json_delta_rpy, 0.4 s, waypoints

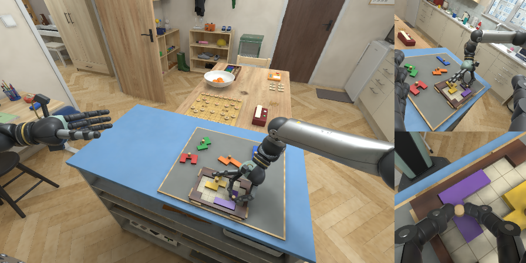R 481 -23 905, -55 43 -72, 58 81 4, 7, tips 0 -15 144, 23 103 128, 0 10 146, -23 103 128. L 422 383 1195, 53 -85 -7, -78 -51 35, 126, tips 0 76 145, 23 -74 147, 0 -74 147, -23 -74 147. Camera 136 25 1491, 73 20 -65, 26 -96 0

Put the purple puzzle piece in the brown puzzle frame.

{"right": {"position": {"x": -0.4, "y": -0.7, "z": 0.1}, "grip": 0.07, "thumb": {"thumb_x": 0.0, "thumb_y": -1.1, "thumb_z": 0.0}, "index": {"index_x": 0.0, "index_y": -0.2, "index_z": 0.2}, "middle": {"middle_x": 0.0, "middle_y": 1.2, "middle_z": 0.1}, "ring": {"ring_x": 0.0, "ring_y": -0.2, "ring_z": 0.2}}, "left": {"position": {"x": -0.1, "y": 0.1, "z": 0.0}, "rotation": {"roll": 0.1, "pitch": -0.1, "yaw": 0.0}}}
